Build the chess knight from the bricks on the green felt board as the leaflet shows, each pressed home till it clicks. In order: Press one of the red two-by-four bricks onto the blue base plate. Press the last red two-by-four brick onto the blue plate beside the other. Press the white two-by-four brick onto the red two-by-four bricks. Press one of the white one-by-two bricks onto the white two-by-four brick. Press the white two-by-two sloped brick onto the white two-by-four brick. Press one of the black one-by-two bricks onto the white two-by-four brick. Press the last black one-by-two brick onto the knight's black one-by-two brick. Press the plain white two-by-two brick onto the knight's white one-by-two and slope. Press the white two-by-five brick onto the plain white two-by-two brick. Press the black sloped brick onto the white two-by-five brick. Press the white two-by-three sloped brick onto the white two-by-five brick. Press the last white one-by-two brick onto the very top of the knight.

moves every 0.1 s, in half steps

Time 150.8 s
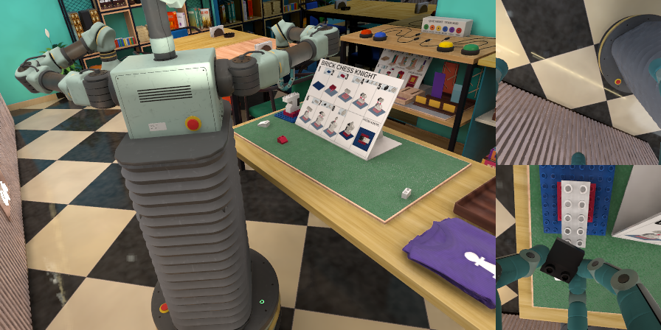C532 R530638625500600499526499403018t500460646i505502646m495502646e561578561 L362616582500600500600500499142t500582647i571459647m429459647e302580553

R576518538501420499500
R571526534500436500500
R554532527500460500500
R535532515
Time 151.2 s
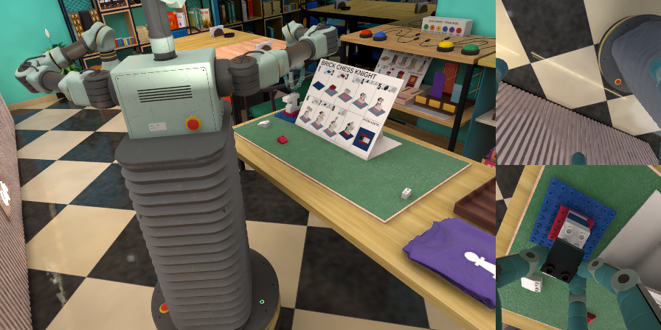C532 R541642631500600499559499420018t500460646i505502646m495502646e559578563 L362616582500600500600500499142t500582647i571459647m429459647e302580553

R516522506
hold
hold
hold
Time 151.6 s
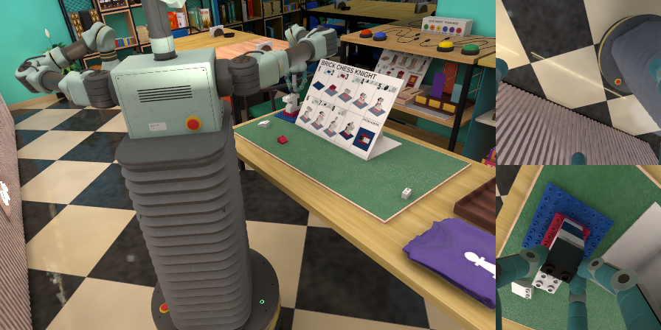C532 R543645632500600499562499422018t500460646i505502646m495502646e559580563 L362616582500600500600500499142t500582647i571459647m429459647e302580553

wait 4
R497496497500498500500
hold
hold
hold
R500496497
hold
hold
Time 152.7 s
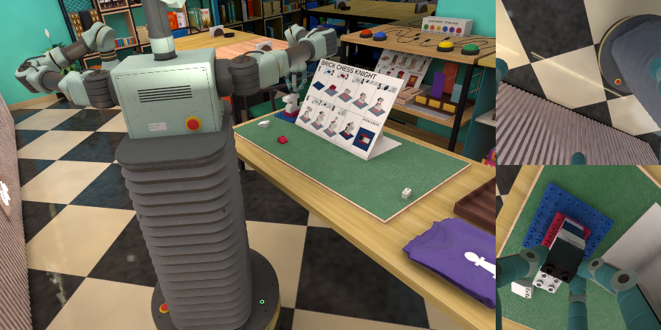C532 R543645632500600499563499422018t500460646i505502646m495502646e559580563 L362616582500600500600500499142t500582647i571459647m429459647e302580553

R500498497501502501500
R500500497
R503502497503502503500
R503502497
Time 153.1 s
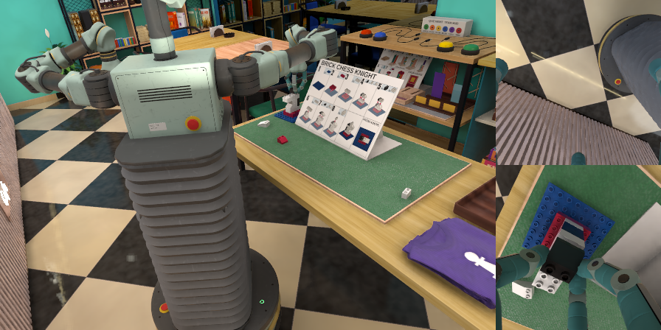C532 R543645632499600500562500422018t500460646i505502646m495502646e560580563 L362616582500600500600500499142t500582647i571459647m429459647e302580553

hold
hold
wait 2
R498500496
hold
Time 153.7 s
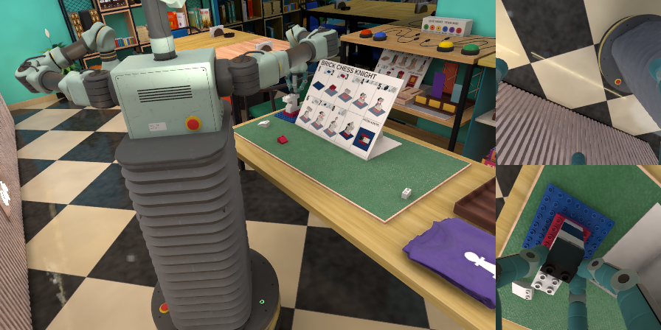C532 R543646632499600500562501422018t500460646i505502646m495502646e560580562 L362616582500600500600500499142t500582647i571459647m429459647e302580553

R498504496
R499506499
R499508499
R499510499
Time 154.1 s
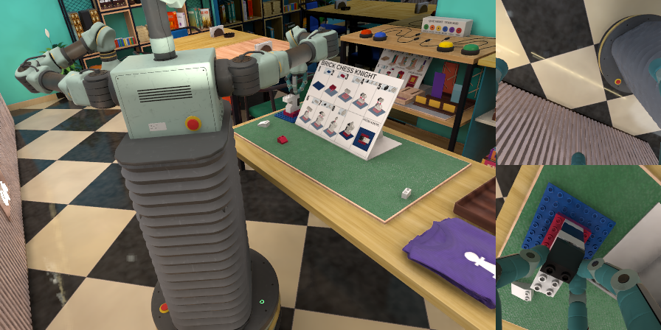C532 R543646632499600501562501422018t500460646i505502646m495502646e560581562 L362616582500600500600500499142t500582647i571459647m429459647e302580553

R500512497
R500514497
R500518497
R500518497
